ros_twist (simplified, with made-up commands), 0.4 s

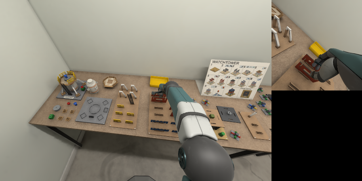R 115 726 112, -1 -1 -100, 11 99 -1, 15, tips 15 32 124, 24 62 126, 6 62 126. Base. Head 91 50. Camera -61 251 732, -1 64 -77, 100 1 0

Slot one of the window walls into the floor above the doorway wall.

twist: {linear: {x: 0.009, y: 0.022, z: -0.045}, angular: {x: 0.00, y: -0.01, z: 0.01}}
gripper: {position: 0.014}
thumb: {thumb_x: 0.000, thumb_y: 0.000, thumb_z: 0.000}
index: {index_x: 0.000, index_y: 0.000, index_z: 0.000}
middle: {middle_x: 0.000, middle_y: 0.000, middle_z: 0.000}
cmd_vel: {linear: {x: 0.000, y: 0.000}, angular: {z: 0.000}}
head: {pan: 0.00, tilt: 0.00}
